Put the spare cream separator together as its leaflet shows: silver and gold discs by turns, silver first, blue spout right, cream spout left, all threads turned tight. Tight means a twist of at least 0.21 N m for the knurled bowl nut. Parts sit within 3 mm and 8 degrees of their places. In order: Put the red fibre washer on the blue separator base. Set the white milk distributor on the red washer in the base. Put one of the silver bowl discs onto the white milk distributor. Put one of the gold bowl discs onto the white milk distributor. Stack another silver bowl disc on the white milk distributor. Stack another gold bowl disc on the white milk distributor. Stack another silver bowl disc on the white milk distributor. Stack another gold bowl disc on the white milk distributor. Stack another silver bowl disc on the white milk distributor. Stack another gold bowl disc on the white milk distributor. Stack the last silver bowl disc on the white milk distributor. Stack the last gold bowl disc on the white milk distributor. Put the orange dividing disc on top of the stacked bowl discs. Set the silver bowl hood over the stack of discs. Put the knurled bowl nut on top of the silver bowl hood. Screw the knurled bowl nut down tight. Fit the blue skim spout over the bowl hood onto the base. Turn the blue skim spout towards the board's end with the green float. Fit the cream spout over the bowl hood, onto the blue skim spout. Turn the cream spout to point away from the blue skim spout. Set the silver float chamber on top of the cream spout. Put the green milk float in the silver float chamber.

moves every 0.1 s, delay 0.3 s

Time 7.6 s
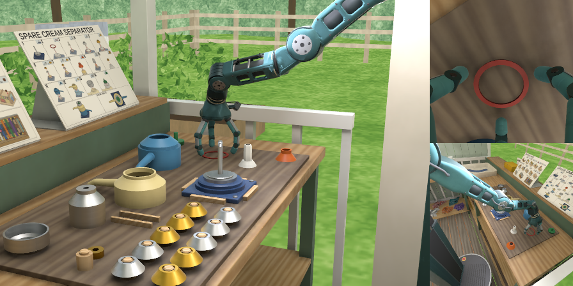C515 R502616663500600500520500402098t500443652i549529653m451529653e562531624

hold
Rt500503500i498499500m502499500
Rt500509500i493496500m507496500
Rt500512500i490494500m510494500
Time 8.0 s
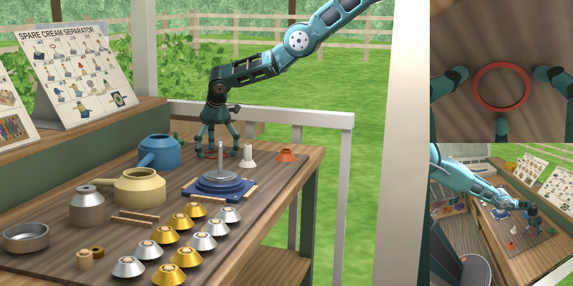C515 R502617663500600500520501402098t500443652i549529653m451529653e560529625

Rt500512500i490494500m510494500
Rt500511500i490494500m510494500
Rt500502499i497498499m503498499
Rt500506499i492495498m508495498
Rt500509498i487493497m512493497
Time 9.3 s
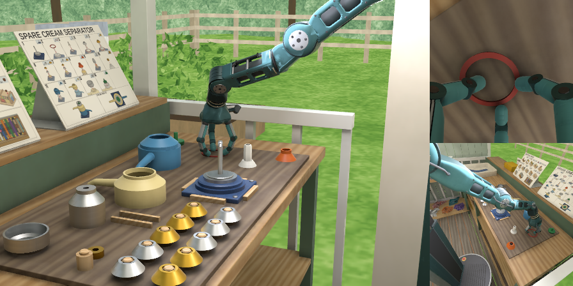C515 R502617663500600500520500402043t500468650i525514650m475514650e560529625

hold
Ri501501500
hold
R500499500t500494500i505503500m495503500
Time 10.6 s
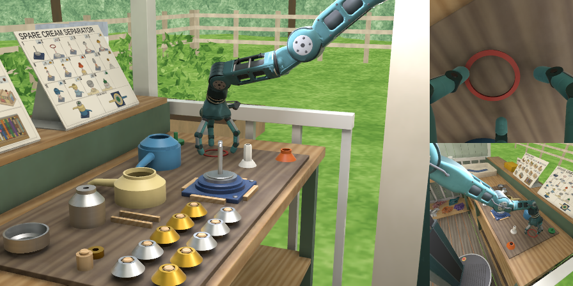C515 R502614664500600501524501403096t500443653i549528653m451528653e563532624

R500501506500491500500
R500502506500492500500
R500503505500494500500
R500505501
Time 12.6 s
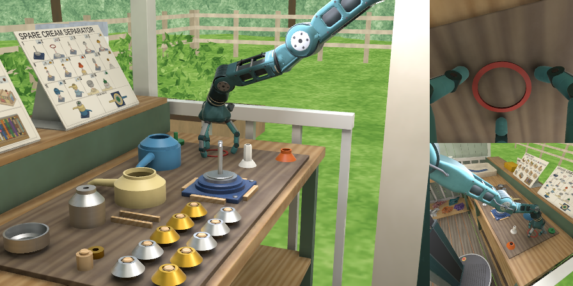C515 R501618669500600499544499410097t500443653i550529652m451528652e562530628

Rt500512500i489494500m511494500
R500501500t500512500i490494500m510494500
Rt500505500i490494500m504498500
Rt500500499i496498500m504498500
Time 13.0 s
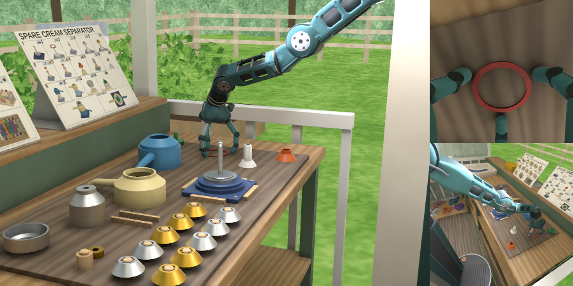C515 R502618669500600499544499410087t500449653i547527652m456525652e562530628

R501501499t500498500i496497500m504497500
Ri495497500
R500501500
R500501500t500504499i496498499m504498499
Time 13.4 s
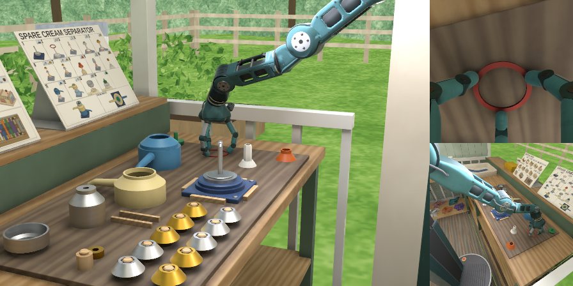C515 R501617669500600499544499410071t500456653i538522653m462522652e563530628

Rt500508498i491495498m508495498
Rm509495498
hold
hold
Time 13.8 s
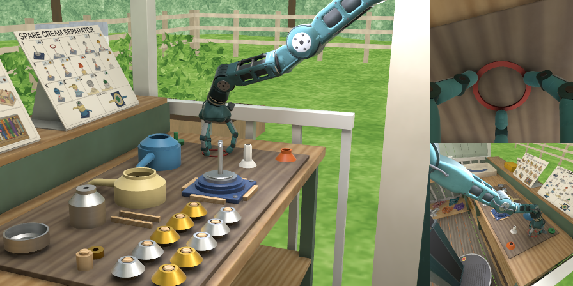C515 R502617669500600499544499410068t500456652i537521653m464521653e563531628

hold
R500502500
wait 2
R500489499
R500478496500499500500
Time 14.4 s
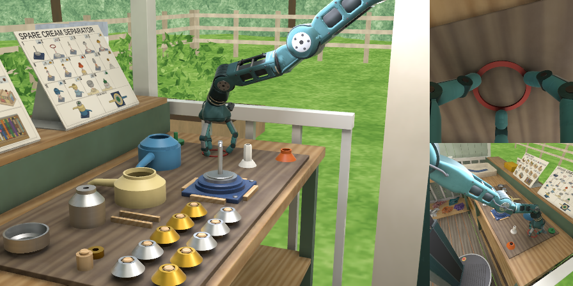C515 R502617669500600499544499410065t500461651i537521653m465520652e563530628

R500472482500496500500
R501470468500494500500
R502471459500493500500
R501474455500491499500
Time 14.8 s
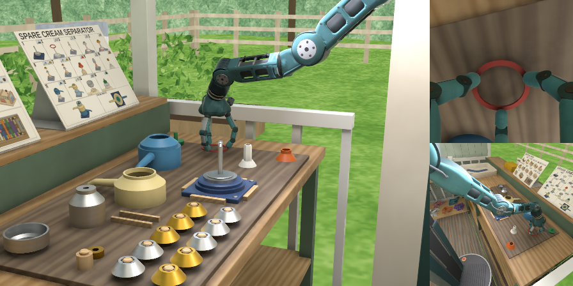C515 R501611667500600499545499411065t500459651i536521653m465520653e566535626

R500478453500490499500
R499480453499490500500
R500481453499490500500
R501481452500489499500
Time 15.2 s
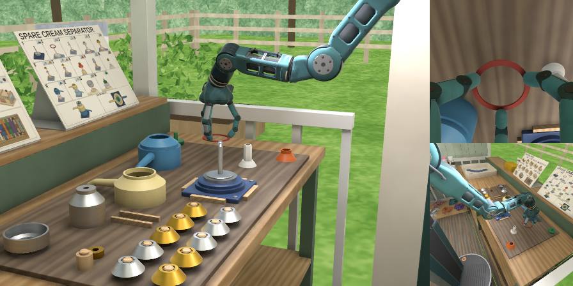C515 R502599649500600500556500417065t500459651i536521653m465520653e574544617

R501483451500489499500
R500484451499489500500
R500485452499489500500
R500485451499488500500
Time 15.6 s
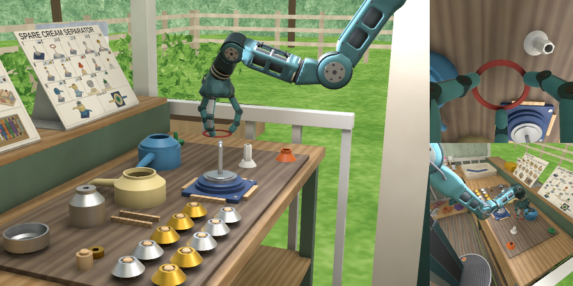C515 R503591629501600500568500427065t500459651i536521653m465520653e578547608

R501486451499488500500
R501488451500488499500
R501490451500488499500
R500492452499488500500
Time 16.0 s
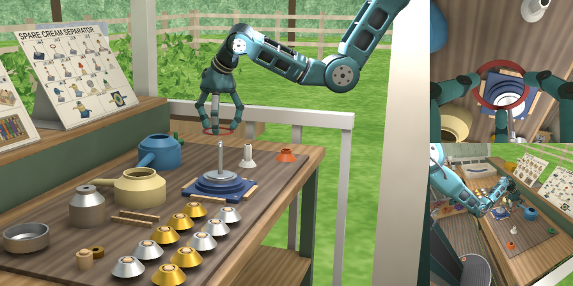C515 R504584607500600499580499440065t500459651i536521653m465520653e580549600

R500498461499490500500
R500504473500493500500
R500505486
R500502496499499500500
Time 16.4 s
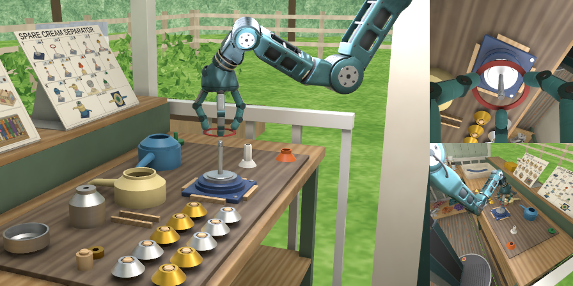C515 R505580586501600500589499455065t500459651i536521653m465520653e580548593

hold
hold
R501513501
R501526500
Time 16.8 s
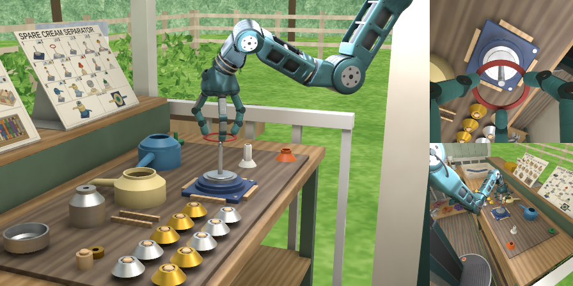C515 R505582581501600500591499459065t500459651i536521653m465520653e580548590

R501535501500500499500
R500537501
R500536501
R500531500
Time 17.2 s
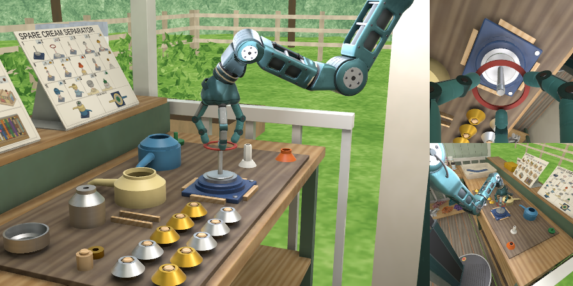C515 R505589581501600499591499459065t500459651i536521653m465520653e582549591

R500522500
R501515500
R501507500
hold
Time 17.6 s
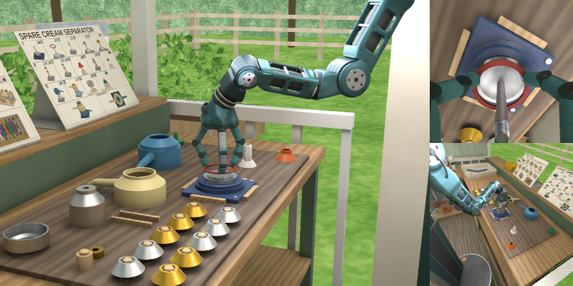C515 R505604582502600499591498459065t500459651i536521653m465520653e584550591

R500500500
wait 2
Rt500501500i496498499m503498499
Rt500494501i504502500m495503500
Rt500489501i509505500m490506500
Rt500489501i510506500m489506500
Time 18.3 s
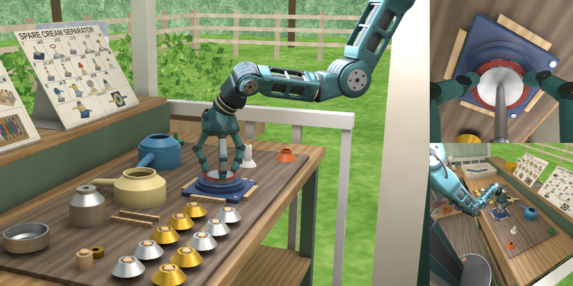C515 R505607582502600499591498459065t500459652i536521653m465520653e584550592

Rt500492500
Rt500497500
hold
R500498500500501500500t500501500
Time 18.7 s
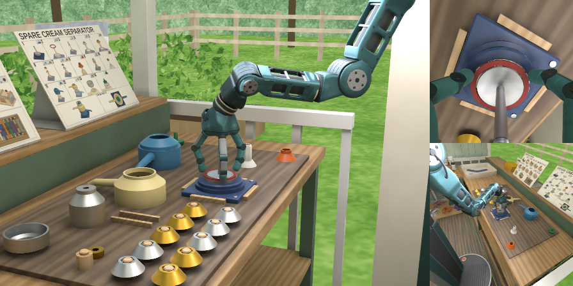C515 R505607582502600499591498459084t500449653i543525653m457525653e584550592

R499490501500504500500
R496482504500507500500
R491480514500515500500
R487482527500521500500
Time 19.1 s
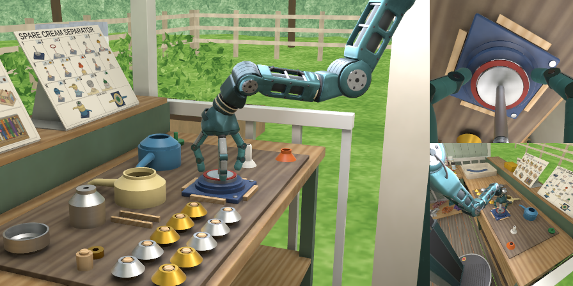C515 R505606582502600499591498458088t500447653i545526652m455526652e584550592

R489487539500523500500
R493491547500522500500
R500495550501520500500
R507497550501518500500
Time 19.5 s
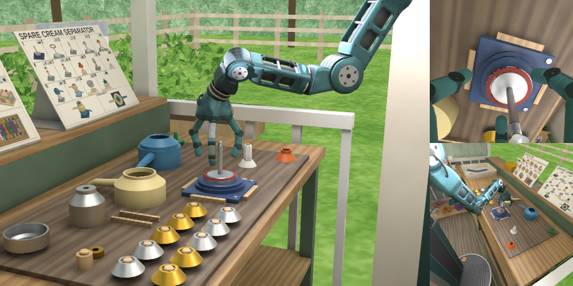C515 R501598589501600499578498437088t500448653i545526652m455526652e579548592

R514499548501517500500
R519500546501516500500
R525501543501514500500
R530502540501513500500
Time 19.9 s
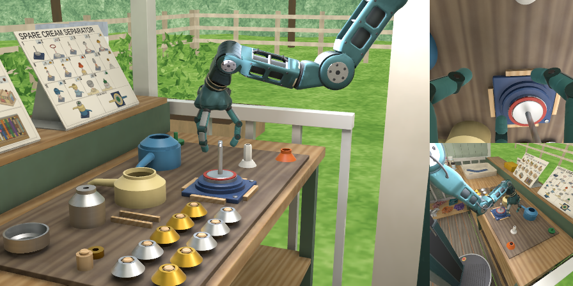C515 R501596611501600499556499417088t500448653i545526652m455526652e576546599

R535503535501513500500
R537503529501512500500
R533502520500508500500
R527502512500506500500
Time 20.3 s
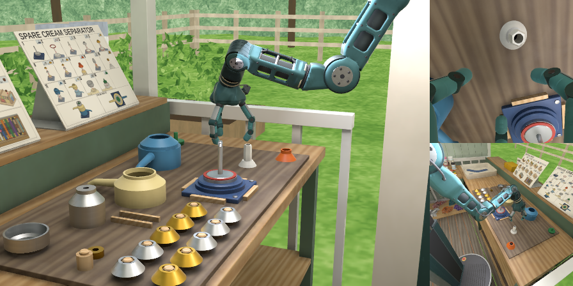C515 R510596627500600499540499408088t500448653i545526652m455526652e582550605

R515501505
hold
hold
hold
